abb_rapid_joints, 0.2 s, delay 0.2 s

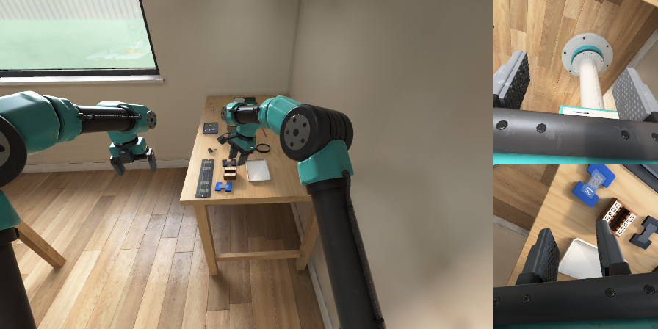R joints -13 49 68 -1 66 71, 735 -105 176, -5 31 -95, 84 53 13, 43. L joints -10 33 88 -22 64 20, 662 248 241, 0 0 -100, 0 -100 0, 94. Camera 54 -16 693, 77 -15 -62, -19 -98 0
T_ROB_R: MoveAbsJ [-13.4,49.3,68.4,-1.4,65.8,70.9], vmax, fine, tool0;
T_ROB_R: g_MoveTo 42.6;
T_ROB_L: MoveAbsJ [-10.0,32.8,88.1,-22.0,64.5,20.5], vmax, fine, tool0;
T_ROB_L: g_MoveTo 94.0;

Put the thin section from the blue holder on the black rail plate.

T_ROB_R: MoveAbsJ [-13.8,52.3,68.5,3.5,59.3,85.5], vmax, fine, tool0;
